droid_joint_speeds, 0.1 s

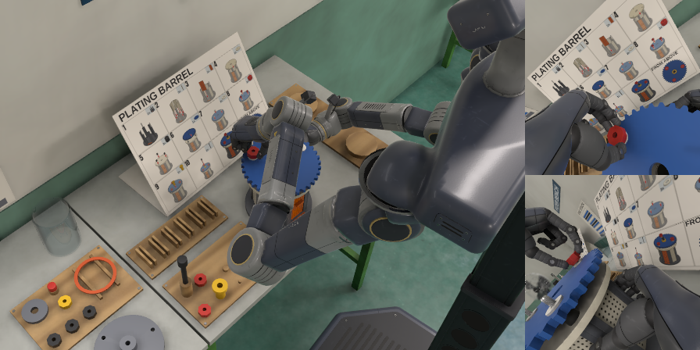R joints 33 23 -45 44 110 -74 -33, 457 -34 85, -39 91 -14, 92 39 0, 87, tips 15 -7 124, 20 95 125, 4 95 126, -13 95 121, -28 91 108. L joints 26 46 -78 99 16 -86 57, 498 42 182, 0 0 -100, -100 4 0, 24, tips 16 -27 124, 23 -66 125, 6 -65 125, -10 -40 65, -21 -39 58. Torso joints 717. Base. Camera -102 819 1331, 37 -50 -78, -79 -61 2

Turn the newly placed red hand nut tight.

[0.02, -0.01, -0.01, 0.03, -0.01, 0.00, 0.02, 0.25, 0.000, 0.000, 0.000, 0.000, 0.000, 0.000, 0.000, 0.000, 0.000, 0.000, 0.000, 0.000, 0.000, 0.000, 0.000, 0.58, 0.28, -0.18, -0.11, 1.43, 1.06, -2.21, 0.93, 0.002, -0.022, -0.012, -0.002, 0.011, -0.011, 0.000, 0.011, -0.001, 0.000, -0.005, -0.017, 0.000, -0.006, -0.017, -0.005, 0.000, 0.000, 0.00]
